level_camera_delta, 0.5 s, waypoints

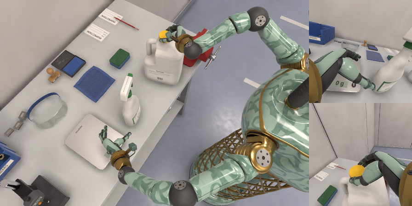R 32 700 638, -69 62 38, 49 0 87, 40, tips 14 11 105, 17 65 105, 3 64 105. L -158 838 289, 20 53 82, 97 0 -24, 81, tips 13 9 104, 18 -87 105, 3 -88 105. Camera 969, -2 90 44, 100 2 0

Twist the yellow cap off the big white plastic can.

R500500500500446500485t500535489i500478494m501490498 L500500501500500500500t500501500i500500500m500500499
